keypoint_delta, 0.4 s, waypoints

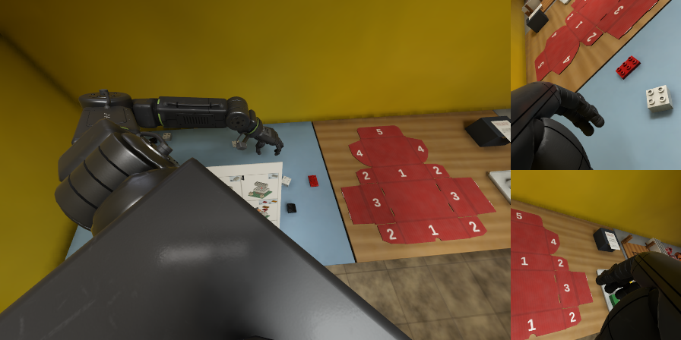R 518 224 31, 0 100 0, 65 0 76, 81, tips 13 -10 103, 18 89 104, 3 90 105, -11 90 102, -24 88 86. L 45 531 364, -1 100 1, -100 -1 -6, 48, tips 13 -9 105, 20 -70 106, 5 -70 105, -9 -34 56, -18 -33 50. Base. Head 40 61. Camera 1487, 0 88 48, 100 0 0

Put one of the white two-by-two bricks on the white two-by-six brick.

R501501500501499499501499499 L581555428506500537499498461t500500500i500500500m500500500l501500500 B500500500 E500500
